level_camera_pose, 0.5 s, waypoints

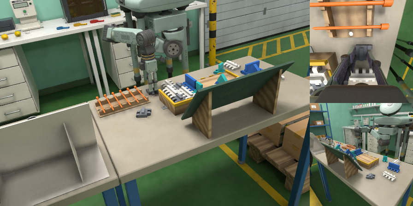R -77 582 1159, 0 100 0, -37 0 93, 33. Base. Camera 1462, -5 51 86, 99 10 0
R481645540500600500463500593033 B500500500

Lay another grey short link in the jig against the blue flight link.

R481646540500600500463500593000
